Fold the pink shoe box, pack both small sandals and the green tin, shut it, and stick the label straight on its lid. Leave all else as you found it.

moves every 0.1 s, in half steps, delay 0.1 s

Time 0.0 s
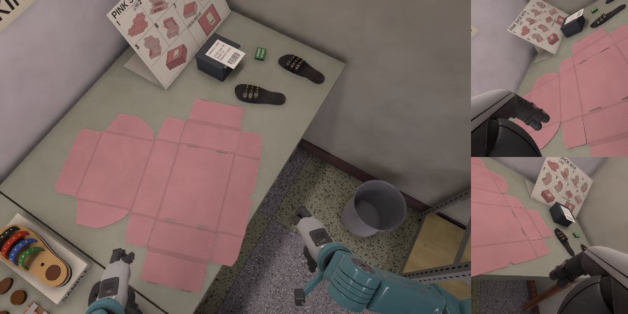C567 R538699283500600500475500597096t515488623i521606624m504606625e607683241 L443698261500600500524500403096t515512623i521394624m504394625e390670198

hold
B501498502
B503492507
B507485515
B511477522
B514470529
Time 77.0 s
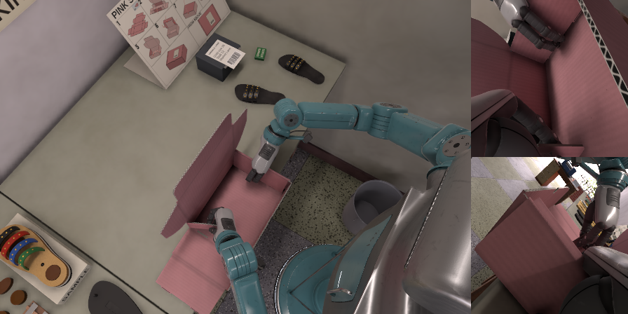C567 R516750344481598500450490414017t515536622i520568625m503567625e604712368 L483744301454589504497503400000t512460623i520449625m504448624e522728213

R492502500509502486500t503522491i500480493m501487495
R490504498512502481500t502516495i501485495m501490496
R489506494514502479500t501509497i501490497m501493497
R490512492514504479500t500506499i501494499m501495498
R492516494514502479500t499506499i501497500m500497499
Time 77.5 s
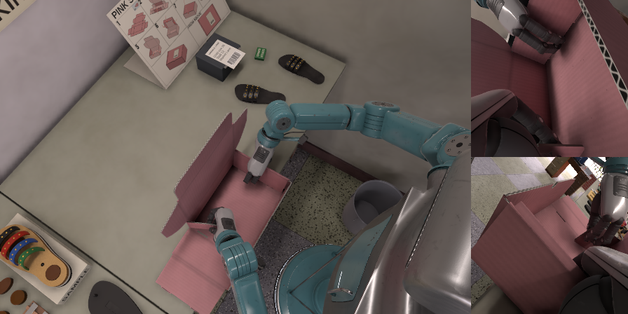C567 R514750343496600508448505414020t516530624i520565624m504565624e594710368 L483745301454589504497502400000t512460623i520449625m504448624e522728213

R494516497508502485500t498506499i501501501
Rt500507498m500500501
Rt499506498i500502501
Rm500501500
Rt499509498i500501501m500500499
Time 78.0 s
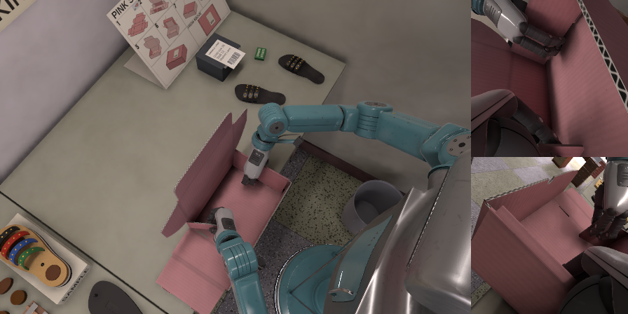C567 R514750343502599511448510415022t516527624i521564624m504565624e592709367 L483745301454589503497502400000t512460623i520449625m504448624e522728213

Rt501521494i500493499m500496499
Rt503534486i500485495m500491497
R499514499499498499500t504539482i500481493m500489496
R500512500496498504500
R500508500493498507500
R500506500491498508500
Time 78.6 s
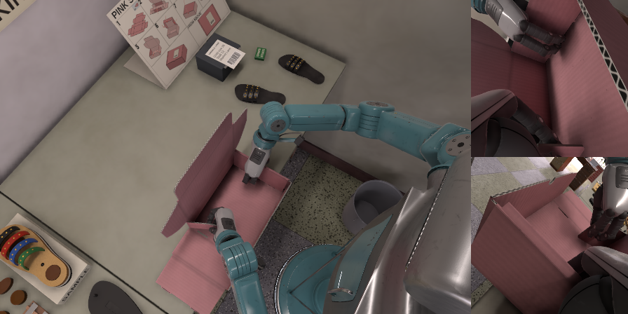C567 R514750344499600508448506415014t517532623i522561623m504561624e594709367 L483745301454589503497502400000t512460623i520449625m504448624e522728213

R500504500488498511500
R500500500488498511500t503533484i498482493m501491496 L497520497
R499498499488498511500
R499496499487498512500
R499494499485498513500t503529486i499481492m500490495
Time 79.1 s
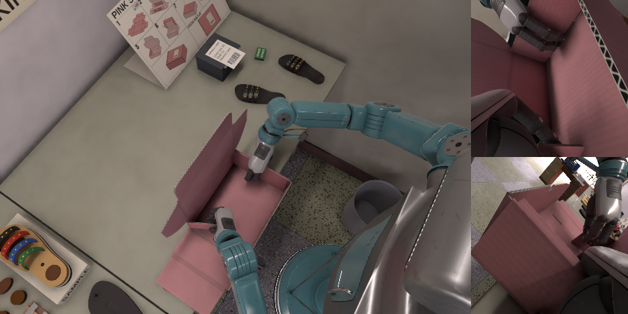C567 R515750345489599497449492414010t516537622i521562624m505562624e600711368 L483745301454589503497502400000t512460623i520449625m504448624e522728213

R499492499488498514500
R497492497492500510500
hold
hold
R495496494504500496500t503525489i499484493m500492496
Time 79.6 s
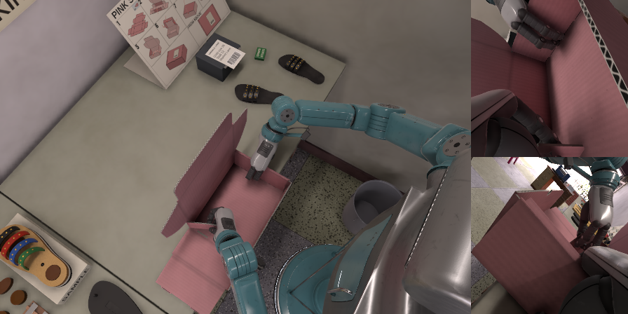C567 R515750345484599493450486415010t516537622i521561624m504562624e602712368 L483745301454589503497502400000t512460623i520449625m504448624e522728213

R493500493513500488500t502518493i499488495m500495497
R492502491515500484500t501511497i499493497m500497498
R492506491516502482500t501504499i499497498m500500499
R490510492518502481500t501502500i500500499m500501500
R492512494518502481500t500502500i500501500
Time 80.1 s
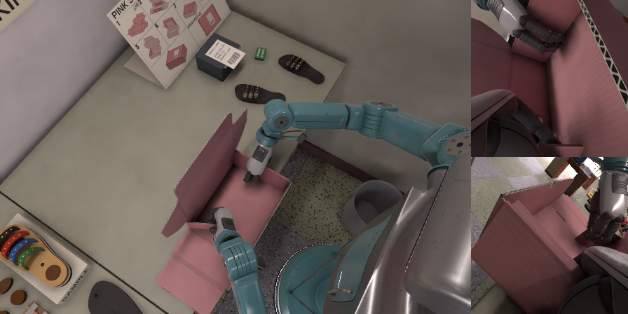C567 R515750344497600506448504415013t516533623i521561623m504562623e596710368 L483745301454589503497502400000t512460623i520449625m504448624e522728213

R494512497513502488500t500502500i500503502m500501501
Rt500503499i500504502m500503501
R497514500501500499500t500502499i500505502
Ri500506502m500503501
Rt500505499i500504502m500502501
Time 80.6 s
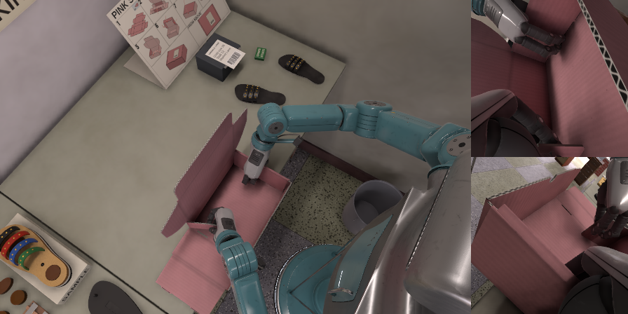C567 R514750344503599512448512415017t516530624i521560623m504563623e592709367 L483745301454589503497502400000t512460623i520449625m504448624e522728213

Rt501518495i499497500m500498500
R499514501501500499500t503531488i499489496m500493498
R501512501497500503500t504536483i499484494m500491497
R500510503493500507500t504537482i499481492m501491496
R500506500490498509500m501492497
R500502500488498511500
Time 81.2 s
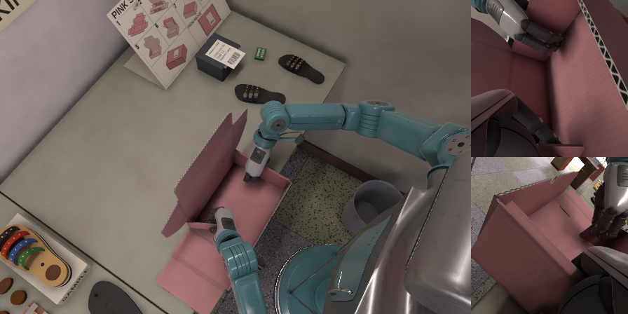C567 R515751344500600508448507415006t516536622i520557622m504558623e594709368 L483745301454589503497502400000t512460623i520449625m504448624e522728213

R500500500488498511500t504532484m500493497
R499498499488498514500
R499496499488498514500
R499494499487500512500t504529486i500482492m500491496
R499494499487500512500
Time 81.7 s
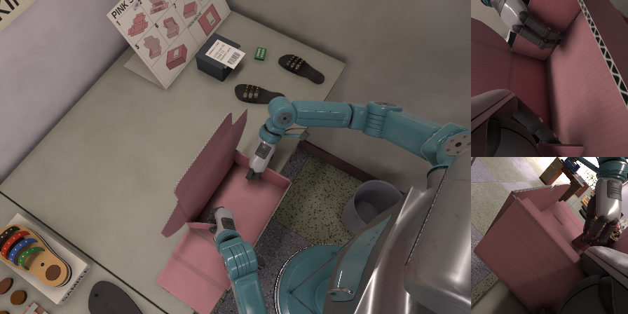C567 R516750345489599498449493414004t516539622i520558623m504559624e599711368 L483745301454589503497502400000t512460623i520449625m504448624e522728213

R499492501487498512500
hold
hold
R497494500497500506500
hold
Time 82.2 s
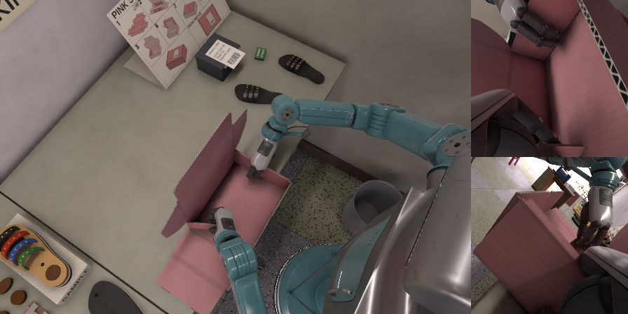C567 R516750345485599493450486414004t516539622i519558623m504558624e602712368 L483744301454589504497502400000t512460623i520449625m504448624e522728213

hold
R499500499508502512500t504528485i501481490m501491494
R500502494520502519500
R502502493526502525500
R502504493527502527500
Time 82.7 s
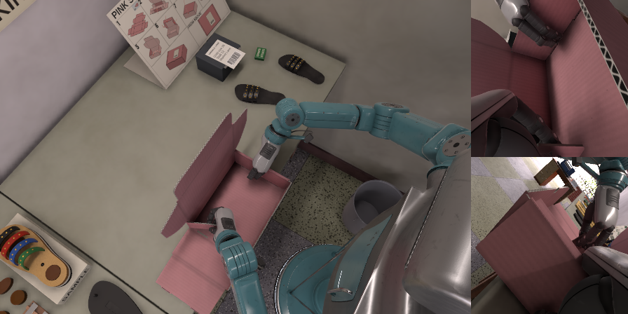C567 R516750345478597503450491414004t516539622i517557622m505558623e605712368 L483745301454589504497502400000t512460623i520449625m504448624e522728213

R502506493527502527500
R503510492527502527500
R503518492527504530500
R505524493525502531500
R506526495519500524500t502533482i503487494m500495498
